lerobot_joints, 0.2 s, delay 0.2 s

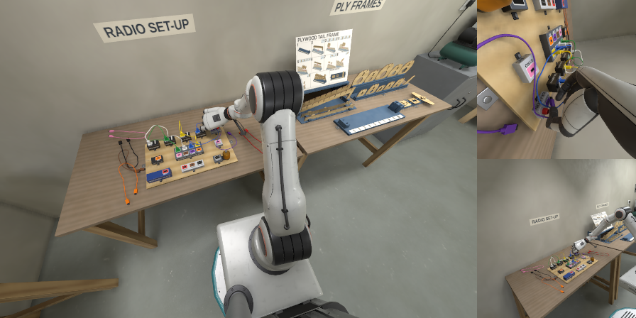R joints 4 35 100 -84 -53 15, 760 116 49, 69 9 -72, -13 99 1, 9, tips 27 44 156, 25 87 157, 9 61 104, -14 57 93, -30 57 83. Torso joints 508. Base. Camera 14 138 714, 57 -14 -81, -25 -97 0
{"j1.pos": 4.0, "j2.pos": 35.2, "j3.pos": 99.6, "j4.pos": -84.4, "j5.pos": -52.9, "j6.pos": 14.8, "grip.pos": 7, "thumb_x.pos": 27.4, "thumb_y.pos": 43.5, "thumb_z.pos": 156.3, "index_x.pos": 25.0, "index_y.pos": 86.6, "index_z.pos": 156.6, "middle_x.pos": 9.2, "middle_y.pos": 61.4, "middle_z.pos": 104.3, "ring_x.pos": -14.2, "ring_y.pos": 57.3, "ring_z.pos": 92.8, "little_x.pos": -30.4, "little_y.pos": 56.6, "little_z.pos": 83.3, "t1.pos": 507.5, "forward.pos": 0.0, "left.pos": 0.0, "turn_left.pos": 0.0}

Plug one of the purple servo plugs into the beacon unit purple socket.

{"j1.pos": -2.7, "j2.pos": 28.6, "j3.pos": 104.9, "j4.pos": -90.4, "j5.pos": -29.4, "j6.pos": 19.1, "grip.pos": 5, "thumb_x.pos": 24.6, "thumb_y.pos": 46.7, "thumb_z.pos": 155.2, "index_x.pos": 25.2, "index_y.pos": 85.8, "index_z.pos": 156.0, "middle_x.pos": 9.2, "middle_y.pos": 61.5, "middle_z.pos": 104.8, "ring_x.pos": -14.2, "ring_y.pos": 57.3, "ring_z.pos": 93.1, "little_x.pos": -30.5, "little_y.pos": 55.6, "little_z.pos": 84.6, "t1.pos": 507.7, "forward.pos": -0.1, "left.pos": 0.0, "turn_left.pos": 0.0}
